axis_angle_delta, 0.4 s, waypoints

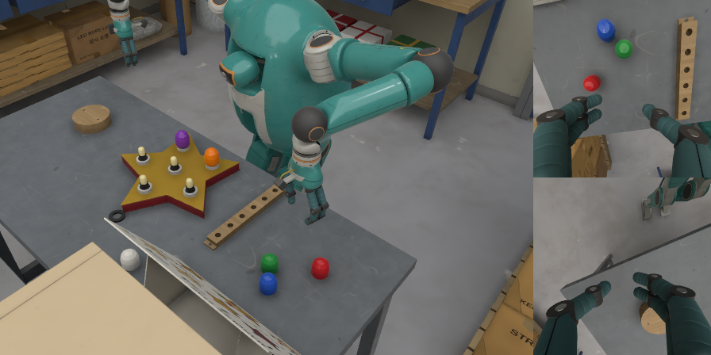R 319 -428 143, 0 1 -100, 15 99 1, 30, tips 0 -24 145, 12 23 146, -12 23 147. L 314 490 158, -1 -1 -100, 1 -100 1, 56, tips 0 37 146, 12 -35 146, -12 -36 147. Base. Camera 866 1072 948, -46 -60 -66, -80 60 1

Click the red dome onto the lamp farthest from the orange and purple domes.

right position: 0.0 0.0 0.0; rotation: -0.68 0.73 0.04 0.1; gripper: 3.0; thumb: 0.0 0.0 0.0; index: 0.0 0.1 0.0; middle: 0.0 0.0 0.0
left position: -0.1 8.0 -4.2; rotation: 0.96 -0.13 -0.27 0.4; gripper: 5.5; thumb: 0.0 0.0 -0.1; index: 0.0 0.0 0.0; middle: 0.0 0.0 0.0
base: 0.0 0.0 0.0
